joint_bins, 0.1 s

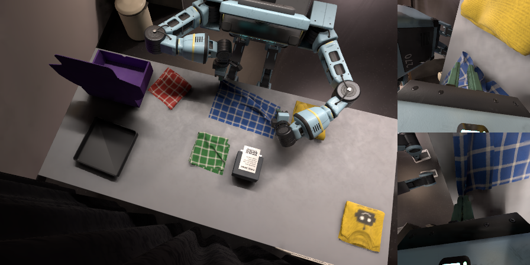R joints 136 39 -94 143 -89 87 14, 340 -133 856, 13 0 -99, 99 1 13, 1. L joints 125 35 -101 81 135 -106 -29, 450 187 842, -74 -17 -65, 63 15 -76, 18. Torso joints 297. Base. Camera 1026 4 2142, -28 -12 -95, -28 96 -4

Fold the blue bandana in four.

128 128 128 128 128 128 128 1 128 133 128 133 129 133 134 42 128 128 128 128
